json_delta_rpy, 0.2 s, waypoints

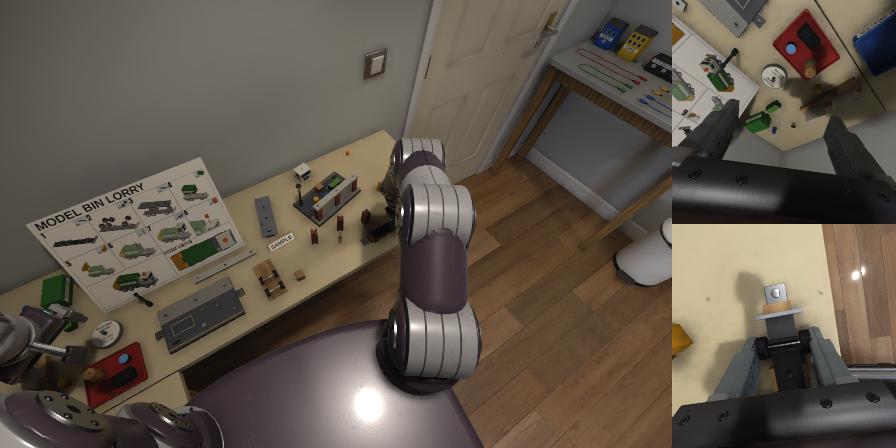R 471 -462 26, 5 -37 -93, -99 -15 0, 53. L 333 401 271, 27 19 -94, -71 70 -6, 94. Base. Camera 8 -27 887, 51 -21 -84, -38 -93 0

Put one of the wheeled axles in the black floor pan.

{"right": {"position": {"x": 0.2, "y": 0.0, "z": -1.3}, "grip": 0.46}, "left": {"position": {"x": -0.2, "y": 0.0, "z": 0.1}}}
